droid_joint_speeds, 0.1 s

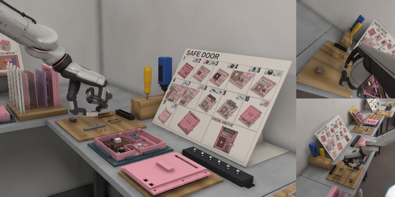R joints 31 1 117 -50 38 52, 511 -346 48, 3 -6 -100, 44 -89 6, 17, tips 24 39 155, 24 93 156, 9 63 90, -14 59 80, -31 59 73. Torso joints 285. Base. Camera -509 -517 362, 97 -2 -25, -2 -100 1

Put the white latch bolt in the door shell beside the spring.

[0.43, -0.10, 0.05, 1.24, -0.39, -1.64, 0.98, 0.000, 0.000, 0.000, 0.000, 0.000, 0.000, 0.000, 0.000, 0.000, 0.000, 0.000, 0.000, 0.000, 0.000, 0.000, 0.000, 0.000, 0.000, 0.00]
